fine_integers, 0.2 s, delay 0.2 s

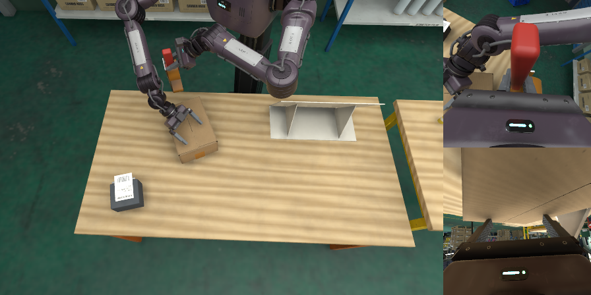R 503 30 120, -2 76 -65, -100 -3 0, 110. L 375 -154 322, 46 -65 -61, -66 -71 26, 22. Base. Camera 881 438 1153, -34 -23 -91, -54 84 -1
50315,3000,11963,-17343,16844,7978,10999,37550,-15410,32203,23017,-7417,9572,2182,0,0,0

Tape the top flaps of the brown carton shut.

50091,2549,10735,-17453,17067,7811,11000,35746,-18100,26439,24623,-8161,11919,38,2,-11,-3
